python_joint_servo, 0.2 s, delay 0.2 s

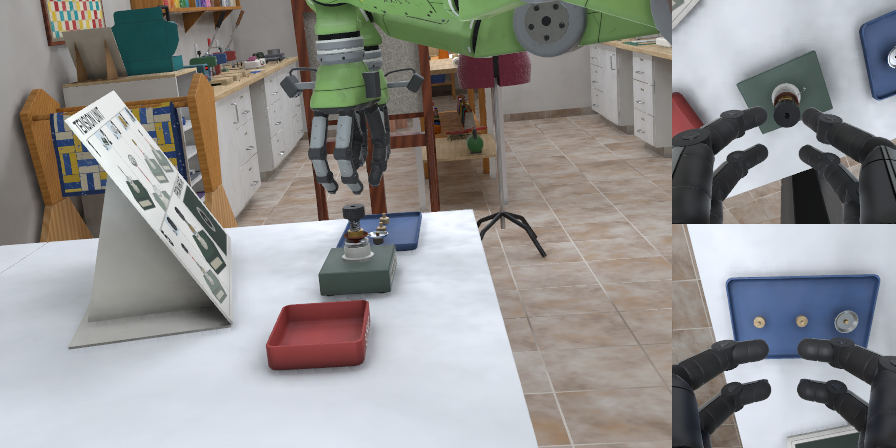R joints 23 -7 80 33 129 135 17, 498 -377 1019, 0 0 -100, 0 100 0, 20, tips 18 -18 130, 18 18 130, -18 18 130, -18 -19 131. L joints -37 17 79 1 139 121 -119, 498 -117 1050, 0 0 -100, -41 -91 0, 27, tips 18 22 147, 18 -22 147, -18 -22 147, -18 22 147. Torso joints 817. Base. Camera 357 984 1262, 15 -96 -24, -99 -13 -10
right.servo_j([0.400, -0.129, 1.404, 0.582, 2.260, 2.358, 0.290])
right.gripper.move(0.020)
right.move_thumb(0.018, -0.018, 0.130)
right.move_index(0.018, 0.018, 0.130)
right.move_middle(-0.018, 0.018, 0.130)
right.move_ring(-0.018, -0.019, 0.131)
left.servo_j([-0.642, 0.296, 1.387, 0.023, 2.421, 2.107, -2.069])
left.gripper.move(0.027)
left.move_thumb(0.018, 0.022, 0.147)
left.move_index(0.018, -0.022, 0.147)
left.move_middle(-0.018, -0.022, 0.147)
left.move_ring(-0.018, 0.022, 0.147)
torso.move(0.817)
base.move(0.000, 0.000, 0.000)

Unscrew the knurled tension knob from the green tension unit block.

right.servo_j([0.402, -0.131, 1.405, 0.582, 2.261, 2.358, 0.288])
right.move_index(0.018, 0.017, 0.130)
right.move_middle(-0.018, 0.017, 0.130)
right.move_ring(-0.018, -0.019, 0.130)
left.servo_j([-0.643, 0.296, 1.387, 0.024, 2.421, 2.107, -2.068])
left.gripper.move(0.028)
